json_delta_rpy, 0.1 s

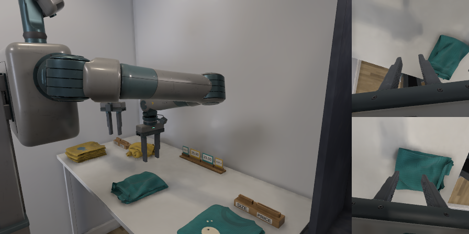R 459 -24 159, -1 3 -100, -100 0 1, 58. L 413 237 236, -1 -4 -100, 49 -87 3, 44. Base. Camera -114 -859 582, 64 73 -22, 75 -66 -2

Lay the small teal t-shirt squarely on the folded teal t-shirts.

{"right": {"position": {"x": 4.7, "y": 1.2, "z": -1.0}, "rotation": {"roll": -0.3, "pitch": 0.1, "yaw": 0.0}}, "left": {"position": {"x": 4.3, "y": 5.3, "z": 5.1}, "rotation": {"roll": 0.4, "pitch": -0.2, "yaw": -2.2}, "grip": 0.36}}
